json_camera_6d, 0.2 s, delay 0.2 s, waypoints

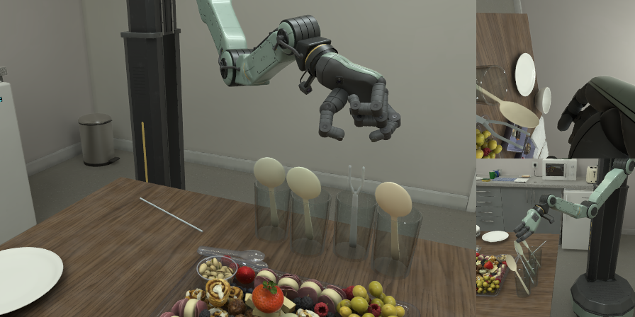R 203 -32 709, -18 87 -45, 96 5 -28, 23, tips 22 27 129, 22 86 131, 8 52 89, -13 48 79. Camera 490, 1 -93 -36
{"arm": {"position": [0.203, -0.032, 0.709], "rotation": [0.220, 0.482, 0.848, 0.959, 0.052, -0.278], "gripper": 0.023, "thumb": [0.022, 0.027, 0.129], "index": [0.022, 0.086, 0.131], "middle": [0.008, 0.052, 0.089], "ring": [-0.013, 0.048, 0.079]}}

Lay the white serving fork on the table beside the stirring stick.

{"arm": {"position": [0.203, -0.030, 0.710], "rotation": [0.225, 0.481, 0.847, 0.958, 0.050, -0.283], "gripper": 0.023, "thumb": [0.022, 0.026, 0.129], "index": [0.022, 0.086, 0.130], "middle": [0.008, 0.052, 0.089], "ring": [-0.014, 0.048, 0.080]}}
